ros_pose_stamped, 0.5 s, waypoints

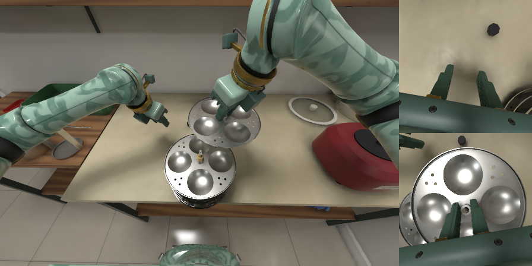R 459 -59 235, 26 19 -95, 60 -80 1, 17. L 553 152 110, 34 -17 -93, -44 -90 0, 40. Base. Camera 197 1 468, 64 1 -77, 1 -100 0
right_pose: {position: {x: 0.4588, y: -0.0590, z: 0.2348}, orientation: {x: -0.935, y: -0.315, z: -0.156, w: 0.050}}
right_gripper: {position: 0.0174}
left_pose: {position: {x: 0.5526, y: 0.1524, z: 0.1101}, orientation: {x: 0.956, y: -0.222, z: 0.186, w: 0.045}}
left_gripper: {position: 0.0399}
base: {forward: 0.0000, left: 0.0000, turn_left: 0.000}

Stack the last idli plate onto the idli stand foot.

right_pose: {position: {x: 0.3745, y: 0.0014, z: 0.2324}, orientation: {x: -0.889, y: -0.430, z: -0.144, w: 0.068}}
right_gripper: {position: 0.0004}
left_pose: {position: {x: 0.5528, y: 0.1523, z: 0.1103}, orientation: {x: 0.956, y: -0.222, z: 0.186, w: 0.045}}
base: {forward: 0.0001, left: 0.0001, turn_left: 0.000}
